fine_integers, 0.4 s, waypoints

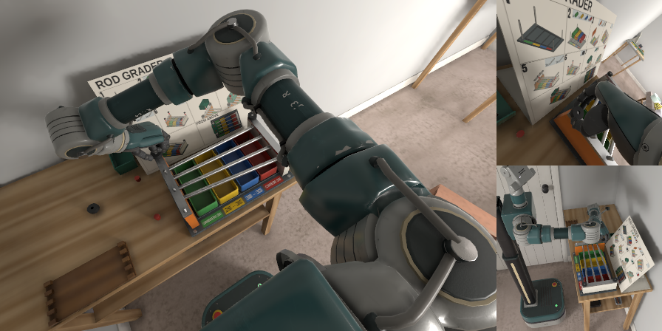R 538 -2 134, 1 0 -100, 38 -92 0, 21, tips 15 30 124, 23 65 124, 6 67 125, -10 42 56, -22 41 51. Base. Head -32 59. Camera 113 -38 629, 44 -28 -86, -53 -85 0
53842,-164,13403,-30788,-6139,-106,2117,1451,3009,12356,2311,6536,12448,566,6717,12510,-1039,4216,5613,-2185,4082,5106,0,0,0,-5591,10220

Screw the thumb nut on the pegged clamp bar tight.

53846,-253,13378,-30561,7359,-67,617,1563,4568,11865,2233,5993,12301,540,5698,12118,-1069,4241,5592,-2127,4049,5117,12,-8,4,-5588,10219
